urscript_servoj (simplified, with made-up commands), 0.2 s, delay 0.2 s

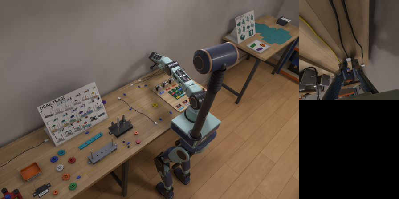R joints 15 86 -10 31 -34 60 -84, 674 -385 24, -4 -64 -77, 100 -7 0, 16. Torso joints 393. Base. Camera -468 1003 1384, 48 -52 -71, -66 -75 9
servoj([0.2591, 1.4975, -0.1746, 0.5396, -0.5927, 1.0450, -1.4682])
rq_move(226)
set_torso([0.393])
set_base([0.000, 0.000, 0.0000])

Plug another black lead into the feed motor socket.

servoj([0.2456, 1.4503, -0.1817, 0.6099, -0.5954, 1.0257, -1.4499])
rq_move(255)
set_base([0.000, 0.000, -0.0002])
